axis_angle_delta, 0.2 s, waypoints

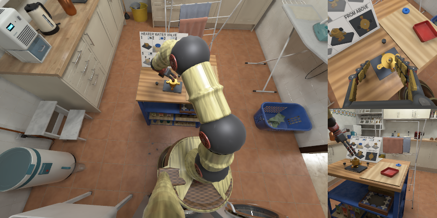R 687 146 159, 39 -31 -87, -60 -80 2, 82. Camera 37 194 956, 41 0 -91, 0 -100 0

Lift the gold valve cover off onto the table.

position: -0.5 -2.5 -0.2; rotation: -0.48 -0.71 -0.51 9.2; gripper: 8.6
